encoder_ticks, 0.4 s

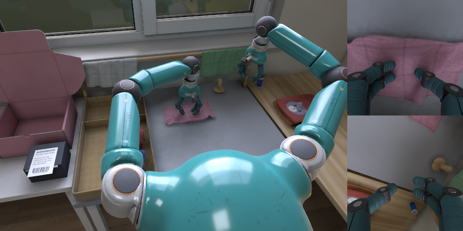R joints 130 83 -68 90 98 -101 9, 586 -316 171, 18 -1 -98, 86 49 15, 26, tips 0 -22 146, 12 21 146, -12 21 147. L joints 134 29 -86 65 -77 87 154, 583 -52 22, 0 0 -100, 0 100 0, 32, tips 0 25 146, 12 -24 147, -12 -24 147. Torso joints 263. Base. Camera -224 179 721, 74 -15 -65, -20 -98 0
3524,2988,1274,3067,3159,894,2148,26,0,-22,146,12,21,146,-12,21,147,3573,2381,1069,2790,1171,3038,3804,32,0,25,146,12,-24,147,-12,-24,147,263,0,0,2048

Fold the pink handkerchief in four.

3523,2988,1274,3067,3160,894,2147,26,0,-23,146,12,21,146,-12,21,147,3569,2380,1068,2791,1169,3035,3804,32,0,25,146,12,-24,147,-12,-24,147,263,0,0,2048
